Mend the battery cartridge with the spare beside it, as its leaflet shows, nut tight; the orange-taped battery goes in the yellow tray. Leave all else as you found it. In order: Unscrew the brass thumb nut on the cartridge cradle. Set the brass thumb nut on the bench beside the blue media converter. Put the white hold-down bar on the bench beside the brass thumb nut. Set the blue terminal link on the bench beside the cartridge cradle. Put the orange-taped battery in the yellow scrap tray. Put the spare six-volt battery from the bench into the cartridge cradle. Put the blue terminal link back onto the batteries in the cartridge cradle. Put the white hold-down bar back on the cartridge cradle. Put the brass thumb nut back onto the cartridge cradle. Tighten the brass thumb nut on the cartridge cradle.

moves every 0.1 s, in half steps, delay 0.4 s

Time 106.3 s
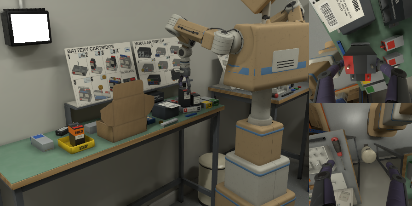C517 R674609769500600500415500448126t500426646i500574647e715505750 L542620710500600500461500592062t500539646i500460646e527521666

hold
L501506497
L501520497
L501526497
L500522496e496538505
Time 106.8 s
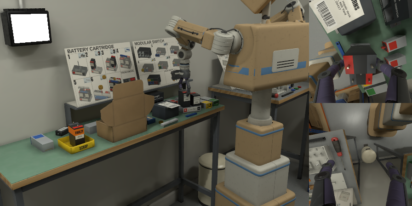C517 R674609769500600500415500448126t500426646i500574647e715505750 L542623710500600500462500592062t500539646i500460646e527523666

L500510496e493528500
Le501508502
hold
hold
L498500497t500464488i500551479
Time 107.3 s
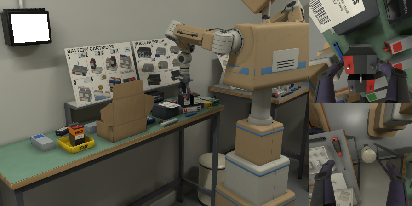C517 R674609770500600500415500448126t500426646i500574647e715505750 L542630710500600500462500592062t500539646i500460646e526529667

L500500496502498499500t500487498i500520497
L500498496t500501500i500499500
L500496496500500500500t500503500i500497500
L500480496t500504500i500495500
L498458497t500515500i500484500
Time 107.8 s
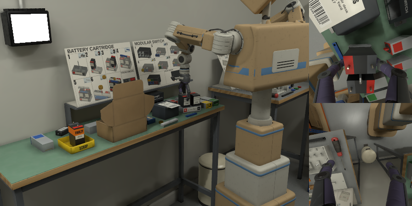C517 R674609770500600500415500448126t500426646i500574647e715505750 L542630710500600500462500592062t500540646i500460646e526530667

L500440496t500515500i500486500
L501432497t500510500i500491500
L501438497t500502500
L501454497500494500500
L500472496500464500500t500499500
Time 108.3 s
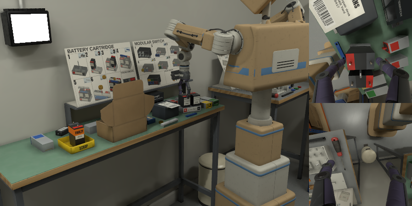C517 R674609770500600500415500448126t500426646i500574647e715505750 L542626710500600500462500592076t500547646i500454647e525527666

L500490496500432500500
L501498497500416500500e498512504
L501498497500412500500
L501498497499410498500
L500500496499410498500e499512503
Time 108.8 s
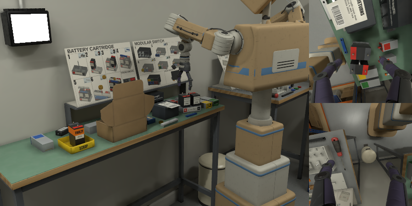C517 R674609769500600500415500448126t500426646i500574647e715505750 L542613710500600500445500584094t500556646i500445647e525520663

L498498497500410500500e504496502
L500498493500414500500
L511496479500434500500
L518498464500452500500e490496487
L521498454500462500500e490486483
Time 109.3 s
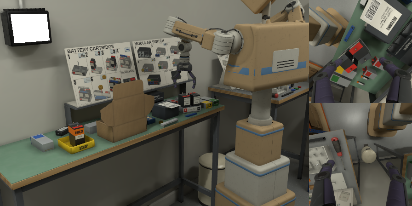C517 R674609770500600500415500448126t500426646i500574647e715505750 L542613710500600500403500525094t500556646i500445647e524523663

L524498450500464500500e487494482
L525500452500462500500e486504485
L521504454499462498500e488508488
L518514461499466498500
L515526467500472500500
